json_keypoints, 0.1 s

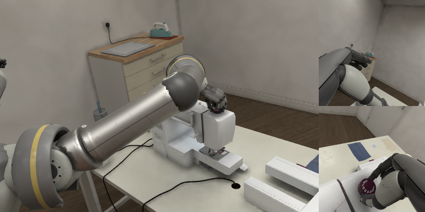R 538 -637 303, 19 -7 -98, -33 -94 0, 16, tips 11 19 104, 14 58 106, 6 37 55, -8 33 49, -18 33 44. L 557 96 547, 36 -84 -40, -91 -22 -35, 81, tips 13 10 103, 18 -89 104, 3 -89 105, -11 -90 102, -24 -88 86. Camera -418 -482 808, 90 5 -44, -1 -99 -13
{"right": {"points": [514.7, -629.3, 420.1, 544.0, -620.7, 302.7, 532.1, -654.2, 302.7], "thumb": [11.4, 19.4, 104.3], "index": [13.6, 58.0, 105.6], "middle": [5.6, 37.0, 54.5], "ring": [-8.1, 33.3, 49.0], "little": [-17.9, 33.0, 44.2]}, "left": {"points": [513.8, 197.4, 594.9, 511.0, 84.9, 529.7, 602.7, 107.4, 564.5], "thumb": [12.6, 10.3, 103.3], "index": [17.7, -89.0, 104.3], "middle": [3.3, -89.5, 105.3], "ring": [-10.6, -90.1, 102.1], "little": [-23.7, -87.8, 85.8]}}

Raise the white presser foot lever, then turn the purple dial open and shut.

{"right": {"points": [514.7, -617.1, 417.7, 545.9, -628.6, 301.9, 532.7, -644.9, 301.9], "thumb": [16.0, 37.6, 99.3], "index": [15.6, 39.7, 100.2], "middle": [5.6, 38.0, 52.8], "ring": [-8.1, 34.4, 48.3], "little": [-17.9, 34.0, 43.4]}, "left": {"points": [514.5, 197.3, 594.6, 511.7, 84.7, 529.5, 603.4, 107.2, 564.2]}}
